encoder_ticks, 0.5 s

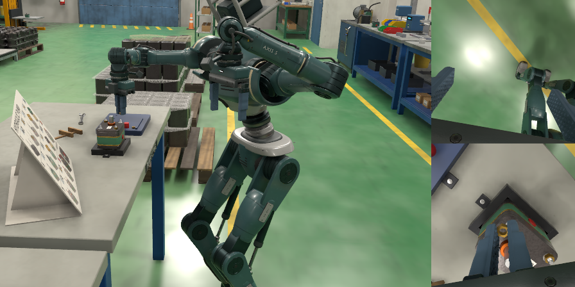R joints 82 51 -75 110 -91 100 -147, 430 -217 134, -1 0 -100, -43 90 0, 12. L joints 150 79 -122 103 106 -115 31, 351 438 294, 0 1 -100, 12 -99 -1, 110. Torso joints 389. Base. Camera 970 1476 623, -46 -82 -33, -88 48 3
2985,2629,1192,3300,1010,3188,375,12,3751,2949,665,3222,3255,742,2403,110,389,0,0,2048

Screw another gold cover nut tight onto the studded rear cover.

2982,2596,1186,3277,998,3183,325,0,3751,2949,665,3221,3255,742,2403,110,389,0,0,2048
